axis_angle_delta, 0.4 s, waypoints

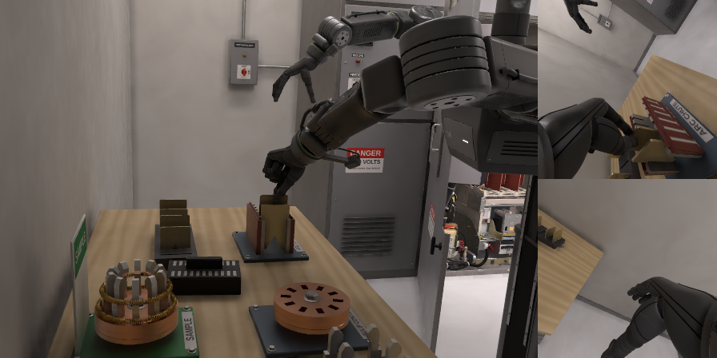R 466 -325 1130, 0 0 -100, 100 0 0, 81, tips 13 -10 103, 18 89 104, 3 90 105, -11 90 102, -24 88 86. L 488 91 969, 40 4 -92, -36 92 -12, 0, tips 14 -33 105, 15 -44 106, 5 -37 53, -8 -36 47, -18 -35 43. Base. Camera 451 1049 1220, 5 -97 -22, -100 -6 4

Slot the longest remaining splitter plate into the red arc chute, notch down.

right position: 0.0 0.0 0.0
left position: -0.1 0.0 -1.8; thumb: 0.1 -1.0 -0.4; index: 0.1 1.0 -0.4; middle: 0.0 0.0 0.0; ring: 0.0 0.0 0.0; little: 0.0 0.0 0.0
base: 0.0 0.0 0.0
